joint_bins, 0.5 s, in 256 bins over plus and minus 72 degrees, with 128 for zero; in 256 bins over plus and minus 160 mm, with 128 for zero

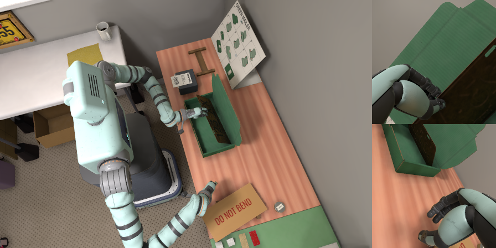R joints -6 59 -5 122 81 -67 10, 357 -321 965, 2 2 -100, 82 57 2, 24, tips 13 21 104, 18 58 105, 3 58 105. L joints 34 29 -70 110 109 98 -122, 460 55 983, 69 2 -72, -72 -1 -69, 0, tips 13 -33 103, 18 -42 105, 4 -42 104. Torso joints 366. Base. Camera 263 -482 2202, 6 39 -92, 96 -27 -5

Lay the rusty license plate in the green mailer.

128 128 128 128 128 128 128 75 128 128 128 128 128 128 128 128 128 123 127 123 129 131 132 127 0 128 128 128 128 128 128 128 128 128 128 128 128 128
